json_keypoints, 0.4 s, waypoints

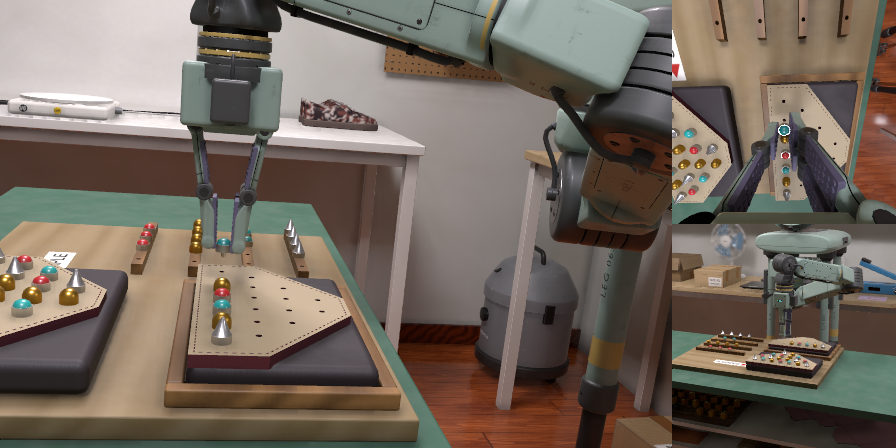R 661 124 102, 0 0 -100, -100 4 0, 13. Camera 671 789 258, -16 -96 -21, -99 15 9
{"arm": {"points": [661.2, 124.2, 221.5, 677.6, 123.4, 101.5, 644.9, 124.6, 101.5]}}

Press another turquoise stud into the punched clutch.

{"arm": {"points": [661.6, 124.7, 195.2, 671.8, 124.1, 75.2, 651.5, 124.9, 75.2]}}
